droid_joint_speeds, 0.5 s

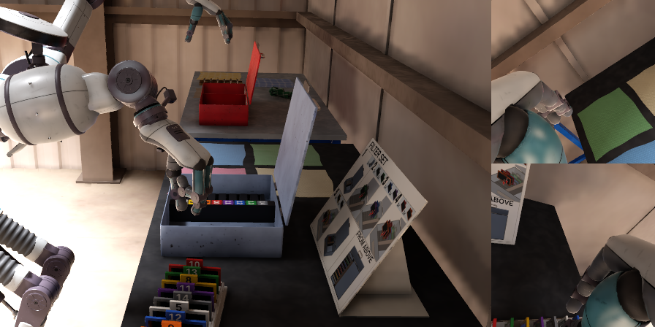R joints 24 101 25 87 -103 75 -140, 681 -756 1095, 1 0 -100, 79 -61 1, 3, tips 21 41 154, 24 74 155, 9 54 93. L joints 21 131 40 103 111 -68 39, 686 307 1282, 0 0 -100, -100 0 0, 119, tips 21 13 152, 30 -130 154, 6 -130 154. Torso joints 304. Base. Camera 745 -1747 1535, 4 94 -34, 100 -3 3

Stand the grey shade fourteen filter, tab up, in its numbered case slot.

[-0.01, -0.01, -0.02, 0.00, -0.04, -0.01, 0.05, 0.98, 0.000, 0.000, 0.000, 0.000, 0.000, 0.000, 0.000, 0.000, 0.000, 0.00, 0.00, 0.00, 0.00, 0.00, 0.00, 0.00, 0.00, 0.000, 0.000, 0.000, 0.000, 0.000, 0.000, 0.000, 0.000, 0.000, 0.000, 0.000, 0.000, 0.000]
